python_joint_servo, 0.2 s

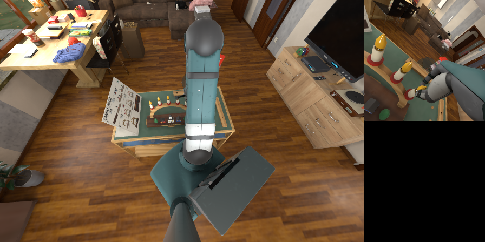R joints 38 28 134 -19 -1, 424 -268 1007, -1 -1 -100, 79 -61 0, 4, tips 16 33 125, 17 59 126, 7 45 69. Torso joints 775. Base. Camera -8 131 1709, 38 -31 -87, -63 -77 0
arm.servo_j([0.667, 0.488, 2.336, -0.328, -0.015])
arm.gripper.move(0.004)
arm.move_thumb(0.016, 0.033, 0.125)
arm.move_index(0.017, 0.059, 0.126)
arm.move_middle(0.007, 0.045, 0.069)
torso.move(0.775)
base.move(0.000, 0.000, 0.000)

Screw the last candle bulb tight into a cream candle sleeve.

arm.move_thumb(0.016, 0.031, 0.124)
arm.move_index(0.015, 0.061, 0.126)
